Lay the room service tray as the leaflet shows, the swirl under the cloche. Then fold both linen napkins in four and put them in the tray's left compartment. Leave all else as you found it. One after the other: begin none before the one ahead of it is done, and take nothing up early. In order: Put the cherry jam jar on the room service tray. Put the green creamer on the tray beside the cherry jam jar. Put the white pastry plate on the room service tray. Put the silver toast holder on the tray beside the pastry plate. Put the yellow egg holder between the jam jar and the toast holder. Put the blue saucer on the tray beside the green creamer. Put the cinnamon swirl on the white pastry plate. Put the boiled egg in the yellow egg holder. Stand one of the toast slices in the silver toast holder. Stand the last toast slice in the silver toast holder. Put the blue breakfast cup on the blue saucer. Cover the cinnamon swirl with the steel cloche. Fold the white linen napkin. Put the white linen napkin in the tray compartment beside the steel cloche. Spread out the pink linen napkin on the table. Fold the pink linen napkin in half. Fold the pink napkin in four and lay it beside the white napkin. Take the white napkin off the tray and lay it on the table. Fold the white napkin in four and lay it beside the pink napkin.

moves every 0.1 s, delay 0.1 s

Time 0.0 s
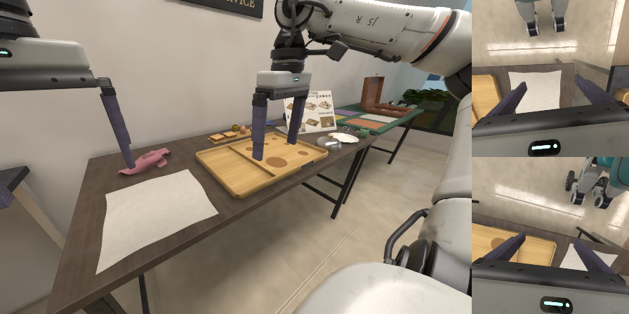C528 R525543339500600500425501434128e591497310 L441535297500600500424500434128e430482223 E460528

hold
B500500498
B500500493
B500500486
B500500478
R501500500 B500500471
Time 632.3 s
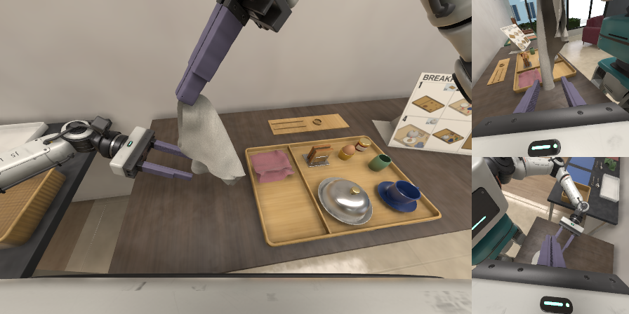C551 R481531303440576476462500592002e583517299 L473589312593536493493500400056e371554253 E500552

L511505500
L509503500
L507502500
hold
L501501500
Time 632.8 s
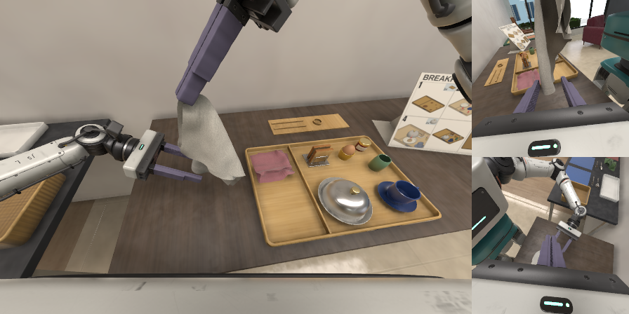C551 R481531303440576475462500592002e583517299 L478591311593536493493500400056e373556255 E500552

hold
L500500500
L500500500500500500460
L500500500500500500460
L500500500500500500460
hold
L500500500500500500460
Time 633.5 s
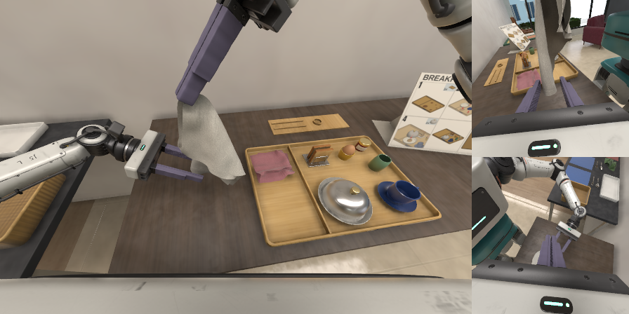C551 R481531303440576475462500592002e583517299 L478591311593536493493500400029e373556255 E500552

L500500500500500500471
hold
hold
hold
hold
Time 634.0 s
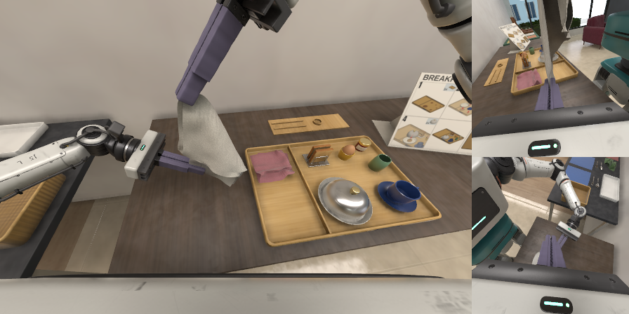C551 R481531303440576475462500592002e583517299 L478591311593536493493500400003e373556255 E500552

hold
hold
hold
hold
hold
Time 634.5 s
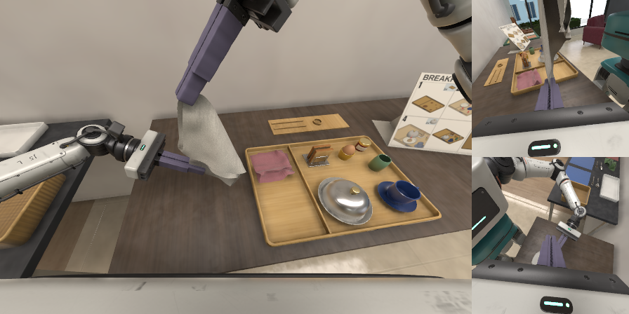C551 R481531303440576475462500592002e583517299 L478591311593536493493500400003e373556255 E500552

hold
hold
hold
R502502499501498499500 L499499503501501502500
R505504498502495498500 L498498506503503503500
R506505497502494498500 L498498508504504503500
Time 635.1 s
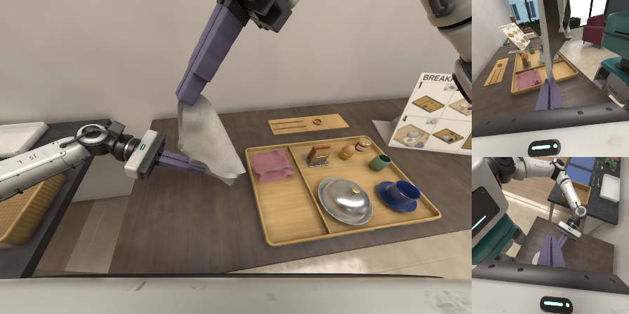C551 R481532303441577475460499592002e583517299 L478591312592538493492501400003e373555256 E500552

R506506496502494498500 L498497509504504503500
R507506496502493498500 L498497509504504504500
R508507496502493498500 L499497510505504505500
R508508496503493497500 L500498511505505505500
R508509495503492497500 L500498512505505505500
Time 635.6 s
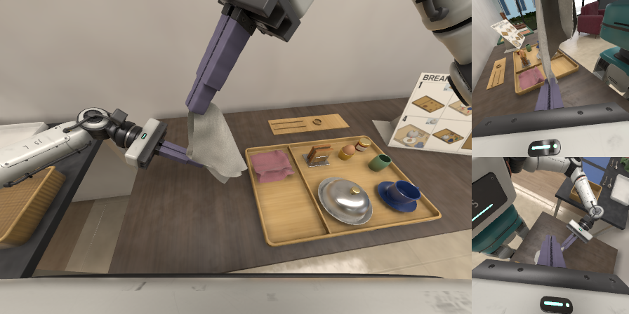C551 R485535300448580471449497586002e582518300 L477589317588545489483508402003e377555263 E500552

R508509495503491497500 L500497512506505506500
R509510496503491497500 L500497512506506506500
R510511496504491497500 L500498513506506506500
R510511495504490497500 L501499514506506506500
R510512495504490497500 L502499514507506507500e512491518
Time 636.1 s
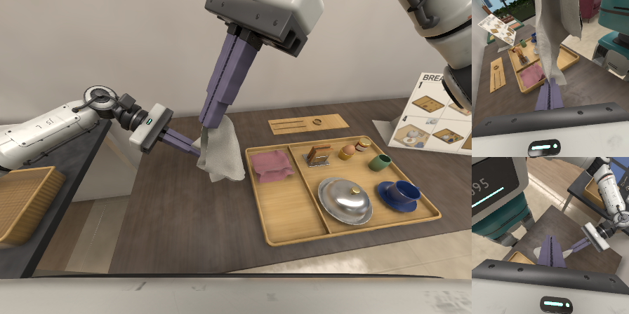C551 R490541298457585469435495576002e582519300 L477588324582556485471516406003e382553272 E500552

R510513496504489496500 L503498513507507507500e513490518
R510513496504489496500 L503498513507507507500e514490518
R509514496504489497500 L503500514507507507500
R510515497504489497500 L504500514508507507500
R510515497504489496500 L505500513508507507500
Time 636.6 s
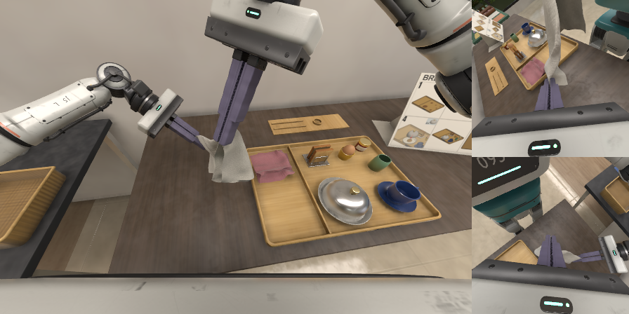C551 R496548296469590468420494560002e581521301 L478588332571568483456523413003e390548282 E500552

R510515497504489496500 L505500513507507507500
R509515497504489496500e500500500 L505501512507507507500
R509516498503489496500e501495499 L506502512509508506500
R509516498503490496500e503493498 L506502512510509505500
R509516498503490496500e501496499 L508502512509510505500
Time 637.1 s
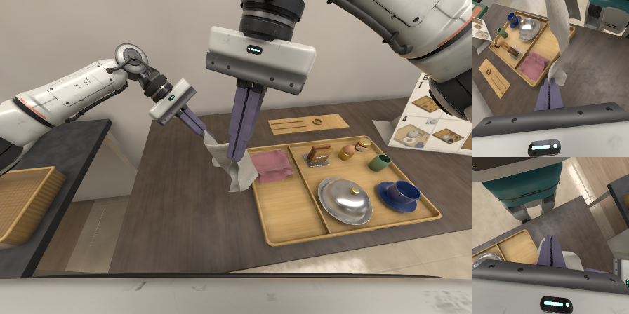C551 R501557294482594469409496542002e581521300 L481588339560579484441529425003e399544289 E500552

R509517498503490496500e500494499 L510502512509510505500
R509518498503490495500e499493499 L511503512509510505500
R508517498503490496500e498497500 L511502512510509505500
R507517499503490496500e498502501 L512503512509509505500
R508518499502490496500 L513503512509509504500
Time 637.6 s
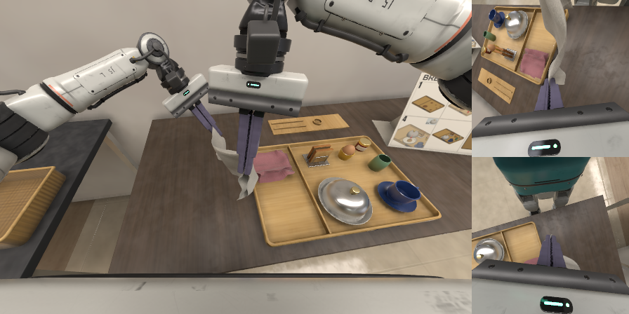C551 R506566293495596473403502523002e580519300 L487590345549586488425534443003e409540295 E500552

R507518499502491496500 L514504512509509504500
R506518499503491496500e495499501 L514504512509509504500
R506518499503491496500e498491499 L514503511508508504500
R506516499502491496500 L514503510508508504500
R506515500502492497500 L514504509508508504500
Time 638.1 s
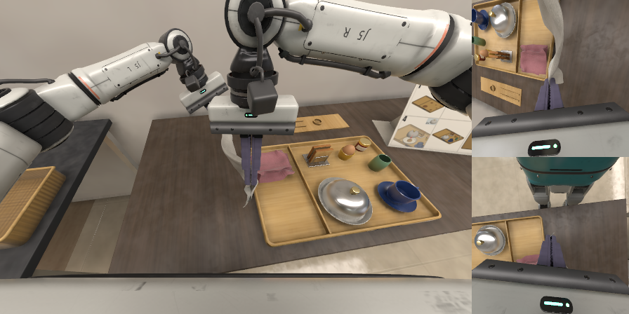C551 R509576293507597477401509506002e578519301 L494592352540591494415535462003e419538299 E500552

R506516500502493497500 L513504509507507504500
R505515500502493497500 L513504508506507503500
R504514500502493497500 L513504508506507503500
R504513500502494497500 L512503507506506503500
R504512501502494498500 L511503506506505503500
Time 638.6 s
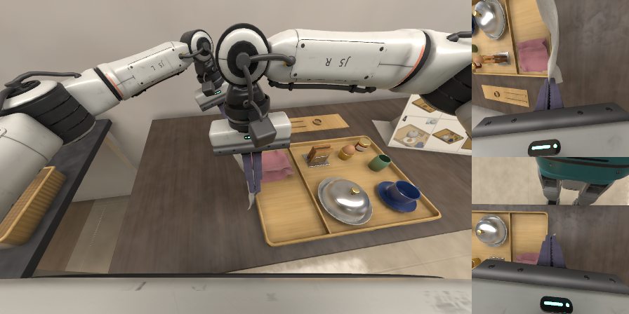C551 R512584293516597482401515493002e576521302 L502594356533594500408533479003e429537302 E500552

R503511501501495498500 L510503505505504502500
R502509500501496498500 L509503505504504501500
R501506500 L505502503
hold
R500500500
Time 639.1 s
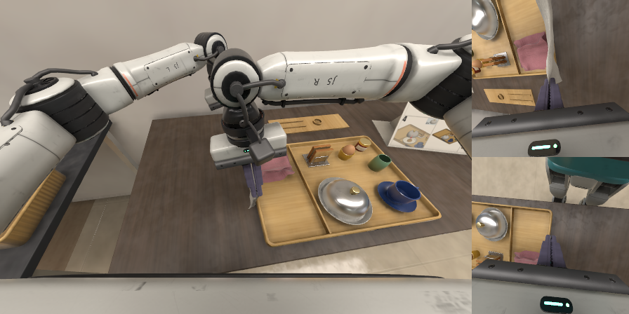C551 R513589293520597486403518486002e575523302 L506595359531595505406531487003e432536302 E500552

L500500500
hold
hold
L500500500500501501500
hold
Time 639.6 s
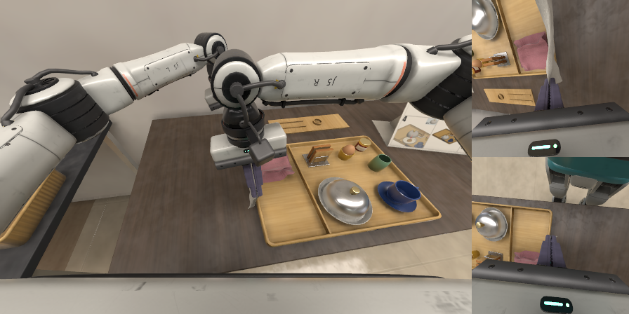C551 R513589293520597486402518487002e575523302 L506595359531595505406531487003e433536302 E500552

L501500500500500500500
hold
hold
hold
hold
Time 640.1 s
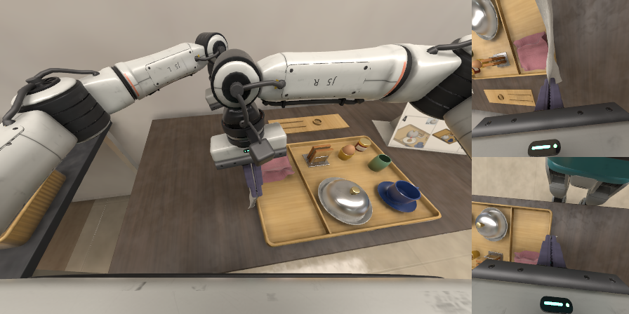C551 R513589293520597486402518487002e575523302 L506595359531595504406531487003e433536302 E500552

hold
hold
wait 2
Re501510501
Re500519502
R499501500 L499501500
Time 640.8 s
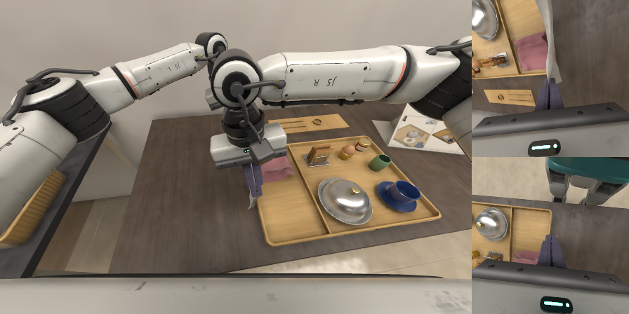C551 R513589293519597485402517487002e575527303 L506595359531595504406531487003e433536302 E500552

R496505499 L496505499
R494509499500499500500 L493510499500500499500
R492512499e491496501 L491513499500500498500
R490514499e490493501 L490515499500500498500
R488515498e490497501 L490516499500501498500
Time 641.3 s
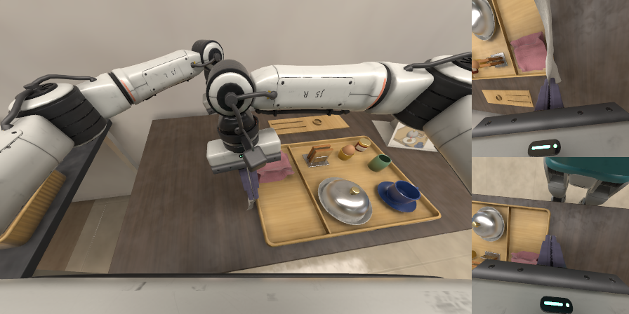C551 R510594292520597485403518486002e571527303 L502601358533594505407533487003e428540301 E500552

R488516498e487506502 L488516499500501497500
R486514498e487508502 L486514499501500497500
R484512497 L484512499501500497500
R483509497 L483511497500500496500
R482506497 L482506498500500495500
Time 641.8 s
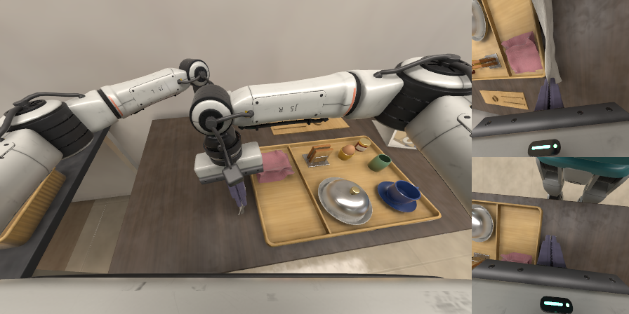C551 R503601291520597485403518486002e563530304 L495607357537593505408538488003e418545298 E500552

R481508497 L482507498500500495500
R482510497 L483508498500500495500
R484512498500500501500 L486510499501500496500
R484514498 L488510499501500496500
R485515498500500501500 L490510498500500496500
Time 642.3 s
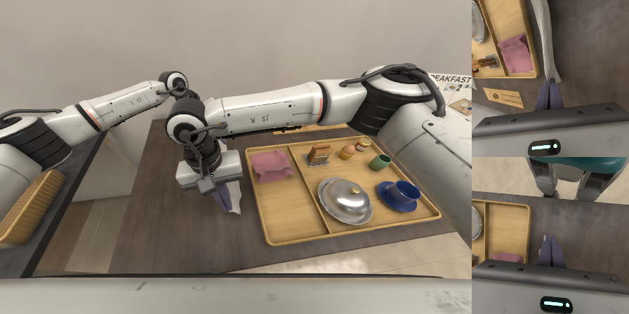C551 R493606290519597485402517486002e554534304 L487612356545589506412546488003e408550293 E500552

R485515498 L489511498500500496500
R485515498500500501500 L489511499501500496500
R485516498 L489510499501500496500
R485516498500500501500 L490511498500500496500
R484515498 L489511499500500496500
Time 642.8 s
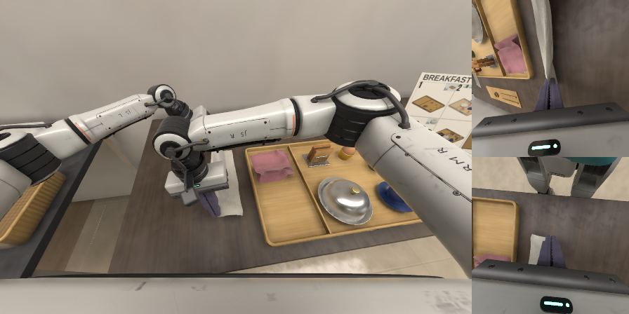C551 R485615288518597485402516486002e546539302 L481618356552585507416553489003e402555289 E500552

R484515498500500501500 L489511499501500496500
R485515498e488514495 L489510499501500496500
R485515498500500501500 L490510498501500496500
R486514498 L490511499500500496500
R487513498501500501500 L490510499500500496500
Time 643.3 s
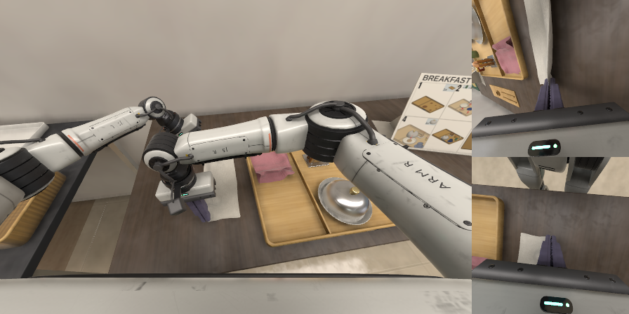C551 R476624287517597484402515486002e538546299 L475624355558581508420559489003e398560284 E500552

R488511499 L492508499501500497500
R490510499500500501500 L493507499501500498500
R492509499 L494506499500500498500
R493507499e494509496 L495505500500500498500
R495504499e497509497 L497503499
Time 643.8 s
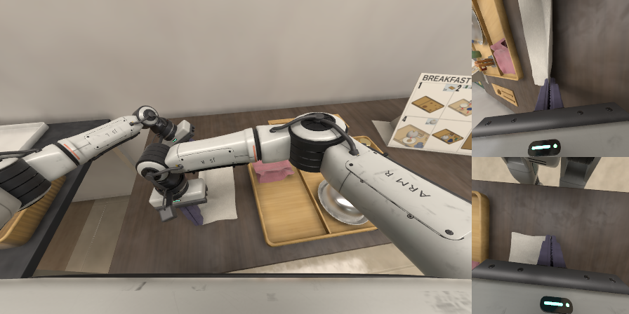C551 R471629286516597485402514486002e533549297 L471628354562578509423563490003e396563281 E500552

R498502500 L499501500500500499500
L500500500
R500500500
hold
hold
R499500500 L498500500
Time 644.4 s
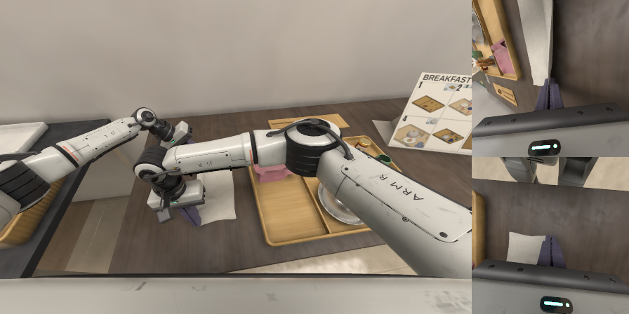C551 R470630286516598485402514486002e533550296 L470628354563577509424564490003e396563281 E500552

Re501507498 L496500500
L494500500
L493501499
L492501499
L493501499
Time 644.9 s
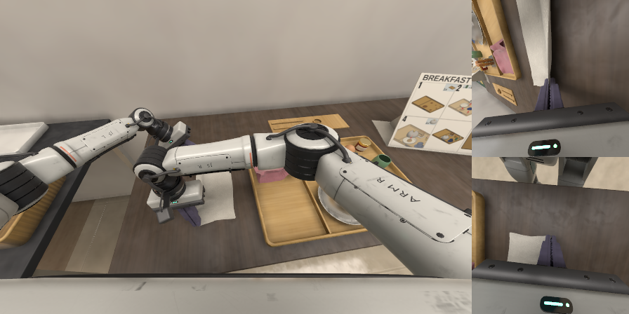C551 R470630286516597485402514486002e533552296 L467629354563577509424564490003e395563280 E500552

L494501499
L495500500
L496500500
L497500500
L498500500
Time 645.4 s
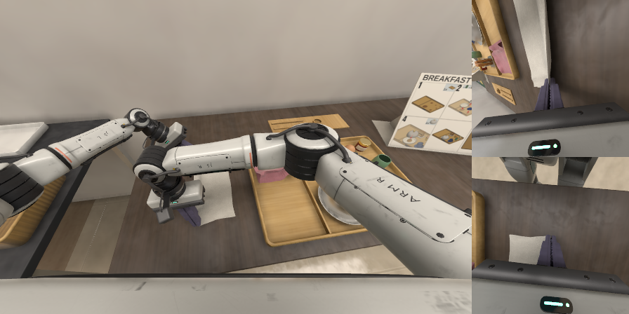C551 R470630286516598485402514486002e533552296 L464629354563577509424564490003e394563279 E500552

L499500500
hold
hold
R496500499500500502540 L496497499500500500524
R493500499499500504540 L492495499500500501500
R491499499499500505540 L487495499500500503500
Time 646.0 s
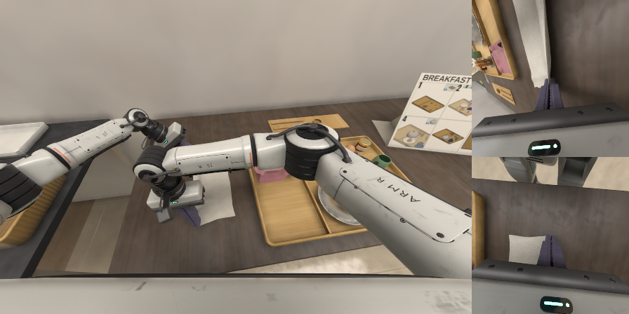C551 R469630286514598485402512486002e533552296 L463628353563577509424564490003e393562279 E500552

R490497499499500506540 L483496498499500504500
R490496498499500507540 L480496497499500506500
R491495499499500506525 L478497497499500507500
R493492499500500505500 L482495497499500508500
R496490499500500503500 L486492498499500508500
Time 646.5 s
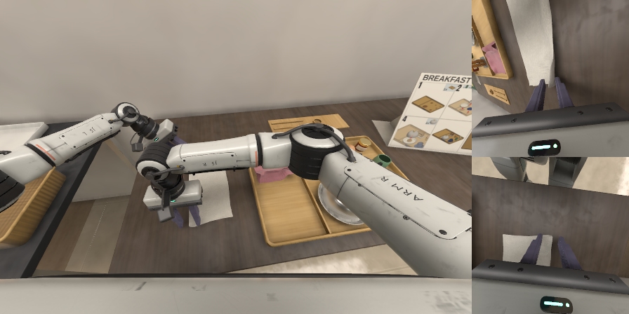C551 R463628285503598483401501486042e536553297 L453626352555583508418555489027e389557277 E500552

R498489500500500502500 L489491499499500508500
R498488500499500502500 L491490499499500508500
R499487500499500502500 L493489499499500508500
R500486500 L494487500499500508500
R502483500500500501500 L497484502499500508500
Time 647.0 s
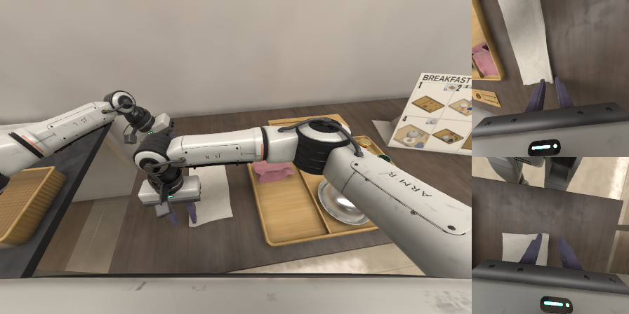C551 R462621285499598482401497486044e538550298 L447620351542591506410542488027e388552279 E500552

R503479500 L499481503499500507500
R504478500 L501480504499500507500
R504479501 L501481504499500507500
R504481501500500501500 L501482503499500506500
R504483500 L500484503499500505500
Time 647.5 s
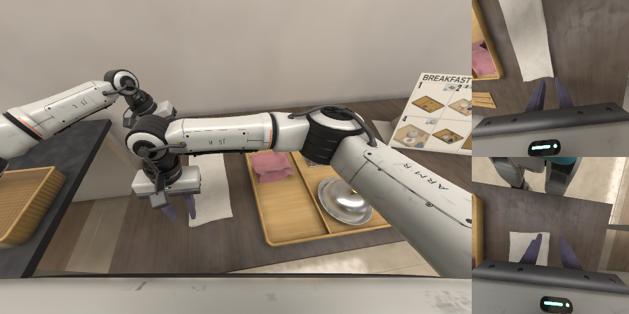C551 R464610285498598482401496486044e541544300 L447610353529596505405529487027e392545284 E500552

R503486500 L501486503499500505500
R502488500 L501488502499500504500
R502489500 L500490502499500503500
R502492500 L500493502500500502500
R501496500 L500496501500500502500
